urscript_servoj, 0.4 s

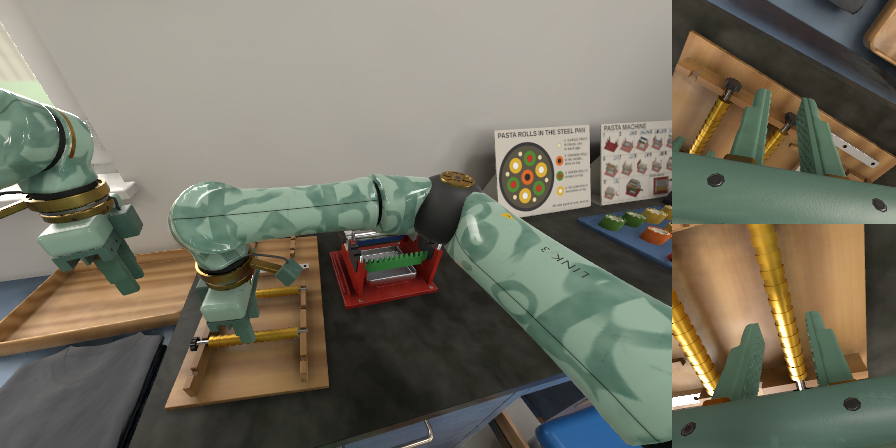R joints 103 0 -89 91 130 -111 42, 411 76 1000, 0 0 -100, -100 9 0, 34. L joints 108 49 -81 104 151 -133 31, 470 241 1083, -3 0 -100, 97 26 -3, 22. Torso joints 296. Base. Head -12 34. Camera 169 -19 1350, 81 -18 -57, -21 -98 0
servoj([1.8038, 0.0009, -1.5474, 1.5900, 2.2774, -1.9390, 0.7413]) # right
rq_move(177) # right
servoj([1.8910, 0.8544, -1.4131, 1.8105, 2.6278, -2.3147, 0.5339]) # left
rq_move(204) # left
set_torso([0.296])
set_base([0.000, 0.000, 0.0000])
set_head([-0.2147, 0.6003])

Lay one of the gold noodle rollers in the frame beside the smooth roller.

servoj([1.7992, 0.0014, -1.5491, 1.5882, 2.2717, -1.9373, 0.7378]) # right
